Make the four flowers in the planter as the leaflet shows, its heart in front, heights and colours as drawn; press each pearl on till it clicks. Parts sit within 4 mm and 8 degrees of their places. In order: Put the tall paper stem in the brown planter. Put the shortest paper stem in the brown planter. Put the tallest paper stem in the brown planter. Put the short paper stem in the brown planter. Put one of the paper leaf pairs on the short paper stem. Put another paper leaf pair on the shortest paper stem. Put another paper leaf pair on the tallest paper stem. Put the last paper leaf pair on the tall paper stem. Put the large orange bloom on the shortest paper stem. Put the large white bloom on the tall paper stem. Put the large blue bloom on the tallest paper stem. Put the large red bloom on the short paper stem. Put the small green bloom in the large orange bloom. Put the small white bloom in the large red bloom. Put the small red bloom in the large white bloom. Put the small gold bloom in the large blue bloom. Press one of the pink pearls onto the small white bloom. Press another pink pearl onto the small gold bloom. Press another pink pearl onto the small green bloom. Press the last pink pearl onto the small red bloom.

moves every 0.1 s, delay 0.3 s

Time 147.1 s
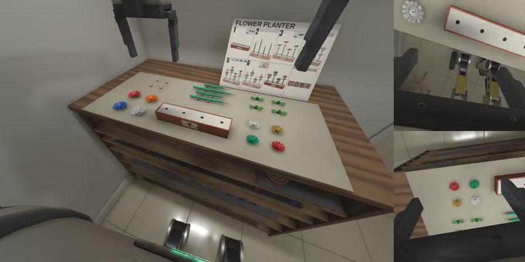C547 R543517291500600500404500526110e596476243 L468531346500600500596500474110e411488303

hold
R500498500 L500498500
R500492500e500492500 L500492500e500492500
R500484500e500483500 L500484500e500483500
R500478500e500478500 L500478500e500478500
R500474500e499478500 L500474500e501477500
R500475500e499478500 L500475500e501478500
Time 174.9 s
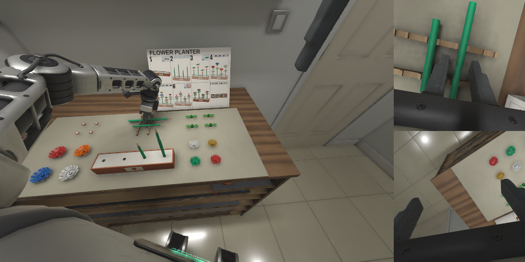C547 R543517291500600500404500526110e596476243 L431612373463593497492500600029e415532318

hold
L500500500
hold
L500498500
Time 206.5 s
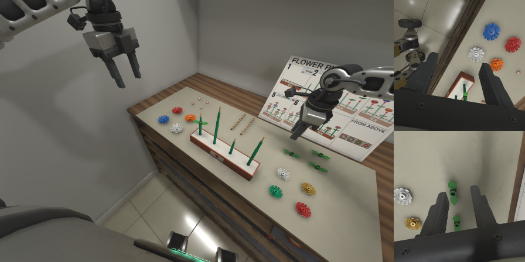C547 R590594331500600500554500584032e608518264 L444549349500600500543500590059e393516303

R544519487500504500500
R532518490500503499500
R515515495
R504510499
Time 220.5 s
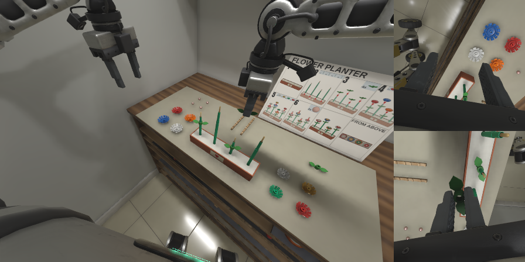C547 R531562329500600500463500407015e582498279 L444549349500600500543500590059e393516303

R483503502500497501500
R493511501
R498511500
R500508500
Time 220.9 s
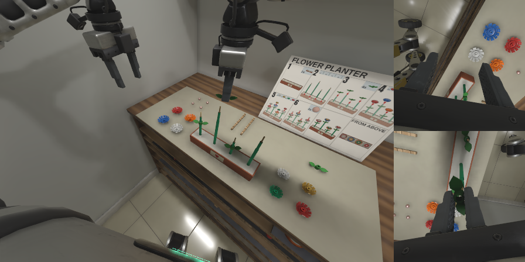C547 R515552330500600500472500404015e569495283 L444549349500600500543500590059e393516303

hold
hold
hold
R500506500
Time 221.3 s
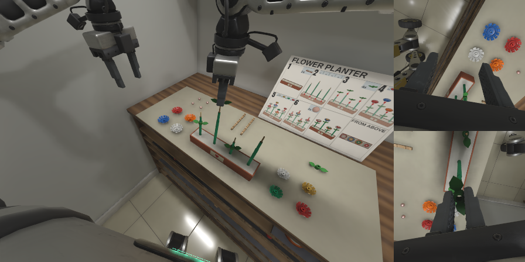C547 R513555331500600500473500404015e568496284 L444549349500600500543500590059e393516303

R500513500
R500516500
R500516500
R500517500
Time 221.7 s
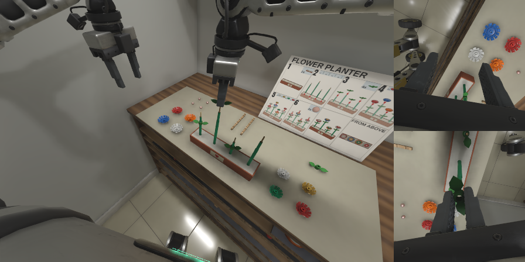C547 R513557331500600500473500404015e568497284 L444549349500600500543500590059e393516303

R500517500
R500518500
R500518500
R500513500
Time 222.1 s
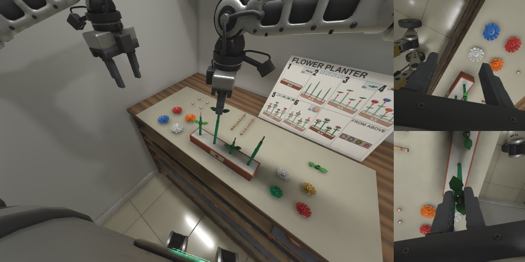C547 R513563331500600500473500404015e569500285 L444549349500600500543500590059e393516303

R500508500
R500504500
hold
R500500500
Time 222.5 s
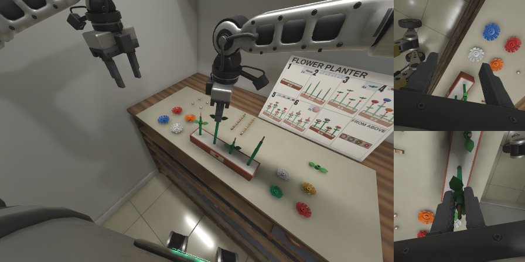C547 R513571331500600500473500404015e569503286 L444549349500600500543500590059e393516303

hold
R500500500500500500511
hold
hold
hold
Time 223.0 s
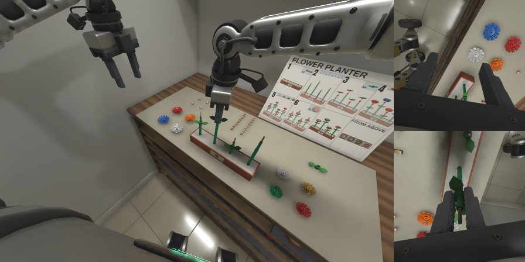C547 R513572331500600500473500404015e569503287 L444549349500600500543500590059e393516303

R500498500
R500489500
R502481500
R511482497500501500500
R523489494500503500500
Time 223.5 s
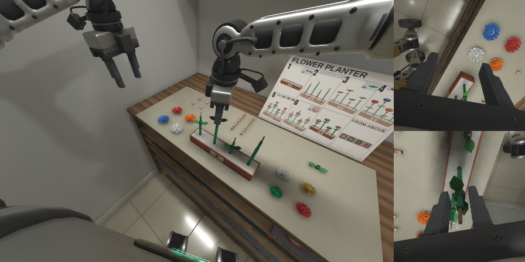C547 R513572331500600500473500404026e569503287 L444549349500600500543500590059e393516303

R535503492500505500500
R543516491500505500503
R546521490500506500500
R546521489500506500500e534504482
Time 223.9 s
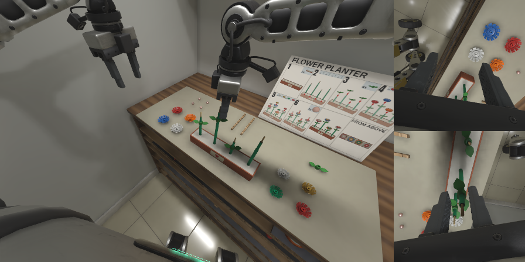C547 R516566330500600500472500404026e573500284 L444549349500600500543500590059e393516303

R546521489499506500500
R546521490499506500500
R547521490500505499500
R547521489500505499500
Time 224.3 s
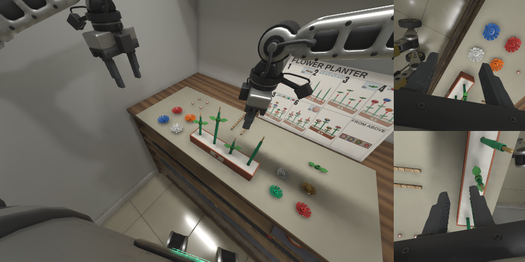C547 R537573325500600501463500407029e589502276 L444549349500600500543500590059e393516303

R546521489500506500500
R546521489500506500500
R546521490500506500500
R546521490500506500503
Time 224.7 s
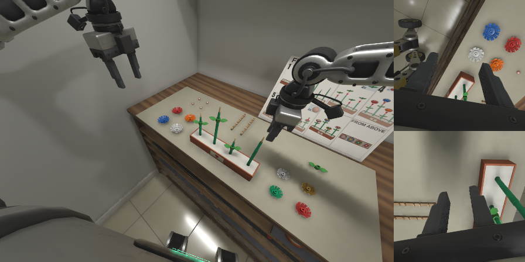C547 R558583320500600500455500411029e602506267 L444549349500600500543500590059e393516303

R546521490500506499500e516511478
R546521489500506499500e515512477
R546520489500506500500e514516478
R546521490500506500500e513522479
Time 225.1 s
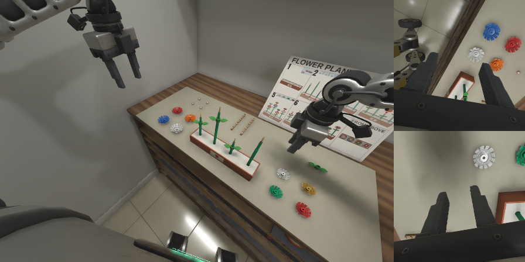C547 R578592316499600500447500415032e612513256 L444549349500600500543500590059e393516303

R542521491500505500500
R536521492500504500500
R521516495500503499500
R507512498
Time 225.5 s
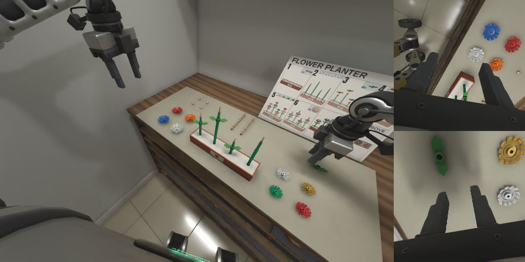C547 R598601311500600500440500420032e618520246 L444549349500600500543500590059e393516303

R501506500
hold
R500500500
hold
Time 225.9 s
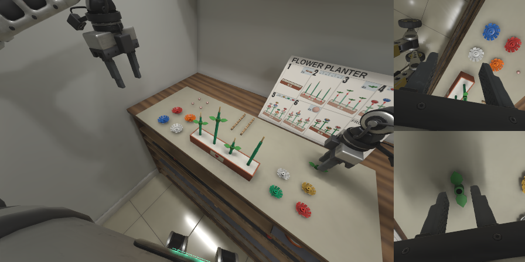C547 R608608308500600500436500423032e619524244 L444549349500600500543500590059e393516303

R499501500 L501502501500500500503
R500506500500501500500 L507509504
R500511500500502500500 L514518509
R500510501 L522529515
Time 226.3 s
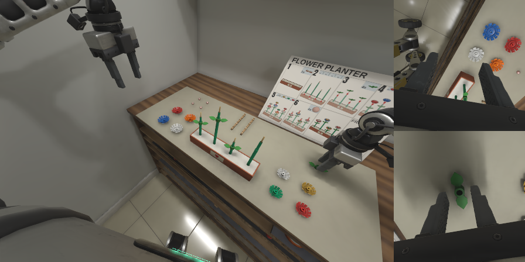C547 R608609308500600500436500423032e620524244 L444549349500600500543500590059e393516303

R500507501500500500478 L529537519500500500504
R500503500500500500500 L531540521
R500499500 L532540521
R499489500 L532540521
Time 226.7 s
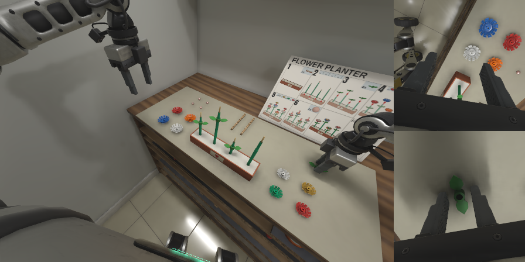C547 R608613309500600500435500424032e619525245 L452559354500600500543500590066e397518307

R495478500500499500500 L532541521501500500505
R482470500500497500500 L531541521
R467467499500494500500 L531540521
R459466499500492500500 L531540521
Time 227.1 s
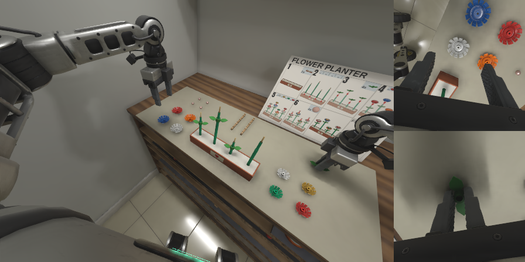C547 R608610308500600500435500424015e619525244 L466576363500600499543501590071e409524315

R457467499500492500500e495482507 L531540521500500500504
R457467499499492501500 L528539519
R457467499499492501500 L523536515
R457467499500492500500 L513527509
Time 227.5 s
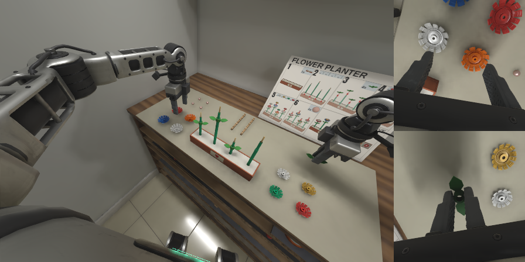C547 R593595308501600501442501418015e619520244 L479594372500600499543501590075e426531321

R457467499500492500500 L504516503
R456467499499492501500 L500507501
R456467499499492501500
R457467499500492500500
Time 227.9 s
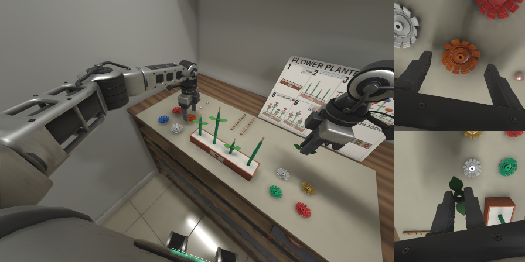C547 R574581308500600501453501412015e615512249 L488608377500600499543501590075e442539322

R457468499500492500500e478478519
R457468500500492500500e476477518
R460472500500493500500e477481516
R473491499500495501500
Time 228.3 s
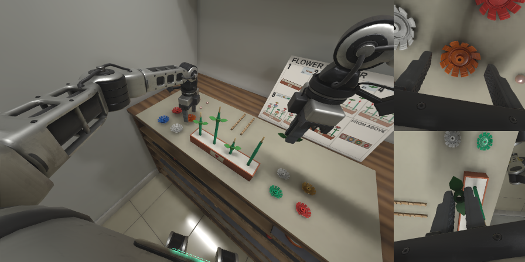C547 R558568308500600500462500407015e609504257 L488609377500600499543501590075e443540322

R486510500500497501500
R495516500
R499513500
R500507500
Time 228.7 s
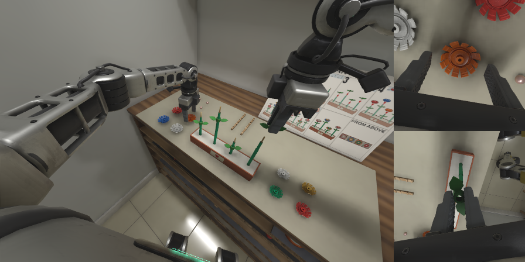C547 R541559307500600500472500404015e599497264 L488609377500600500543500590075e443540322

hold
hold
hold
R500507500 L500506500500501500500
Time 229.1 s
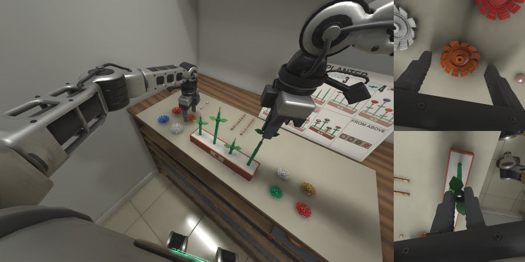C547 R540563307500600500473500404015e599499266 L488609377500600500543500590075e443540322

R500513500 L500512501501502500500
R500516500 L500511501
R500516500 L500507500500500500478
R500517500 L500503500500500500500
R500517500 L500501500
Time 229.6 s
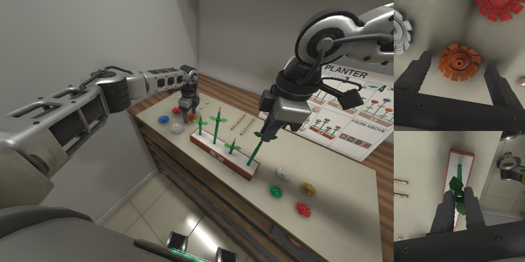C547 R540567307500600500473500404015e599500267 L487612377500600500544500590075e443542322

R500518500
R500518500
R500514500
R500508500
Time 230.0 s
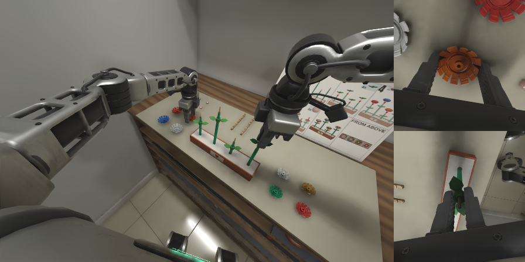C547 R540575307500600500473500404015e599503268 L488613377500600500544500590054e443542322

R500504500
hold
hold
hold
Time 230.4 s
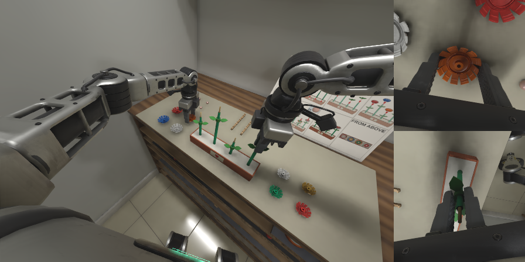C547 R540579307500600500473500404015e599506270 L488613377500600500544500590055e443542322

R500499500500500500511 L501490499
R500498500 L504479497
R500488499 L516474490
R501477500 L528476482
R501464500500499500500 L535477478
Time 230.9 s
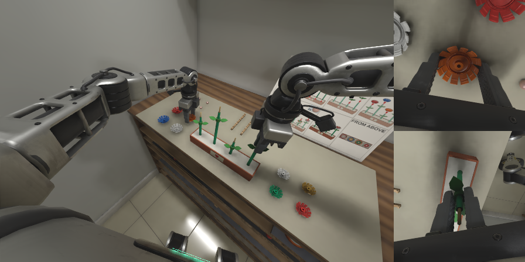C547 R540580307500600500473500404016e599506270 L488611377500600500544500590055e443542322

R502458499500498500504 L536478477
R504465496500495500500e501484489 L537479476
R507479494500491500505 L537479476
R512494492500487500500 L537479476
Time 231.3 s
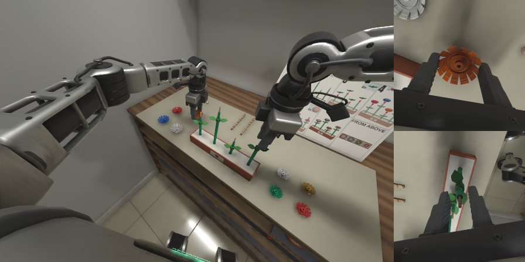C547 R541570307500600500474500404026e599502267 L498601371500600501544500590055e444536323

R515505490500483500506 L537479476
R516511488499482500500 L537479476
R516513488499482500506 L537479477
R516514488500481500500 L535479476
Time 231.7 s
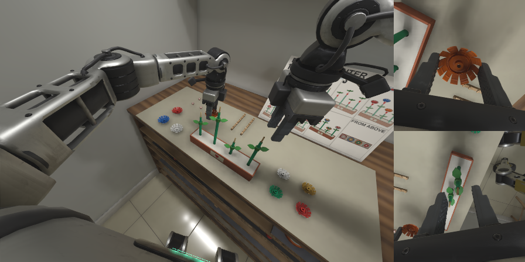C547 R544560305500600501486501401035e602499262 L514592360500600500544500590055e452532323

R516513488500481500506 L533480475
R516513488500481499500 L528482475
R516513489500482499505 L521485474e512488494
R516512489500482500500 L508489471
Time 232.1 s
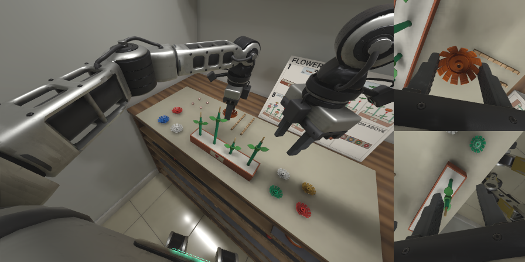C547 R551566300499600500514500401047e609504257 L530582349500600500544500590055e464527320

R516512488500481500506e512509482 L497492469500499500500
R516513488500481500500e511508482 L486496467
R516513489500482500506 L478500466
R516513488500482500500 L475504469499500500500
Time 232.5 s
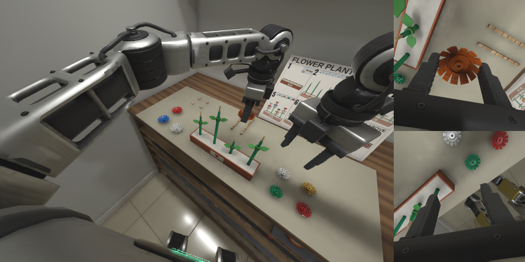C547 R558571295500600500542500409058e614509250 L539575337500600501544500590055e469522318

R516512488500481500505 L478506473
R516512488500481499500 L486509483
R516512489500482499504 L495510494
R514511491500485500500 L499507500
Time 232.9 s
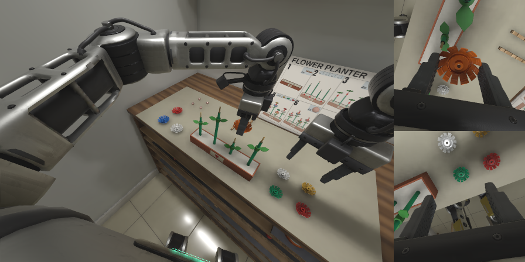C547 R565577289500600500565500424070e619514242 L531575323500600501543499590055e458521321

R511509492500487500500
R507506494500491500500 L500500500
R504504496500495500500
hold
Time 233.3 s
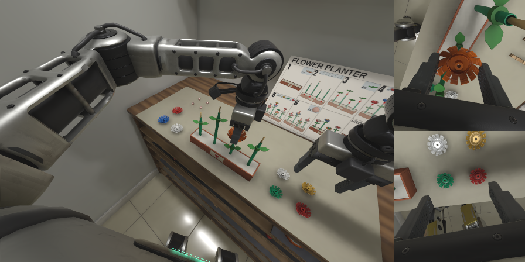C547 R572582285500600500583500444079e622519233 L527579319500600500543500590055e455523322

R501500500
hold
hold
L500503501
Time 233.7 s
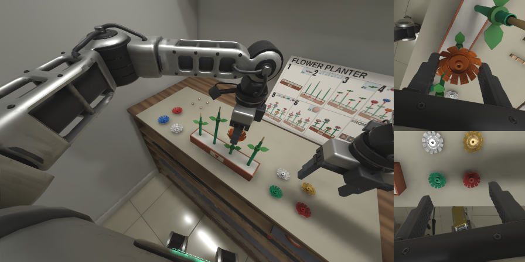C547 R574584283500600500588500452079e623520230 L527579319500600500543500590055e455523322

L500505501
L500507500
L500509500
L500511500
L500511500
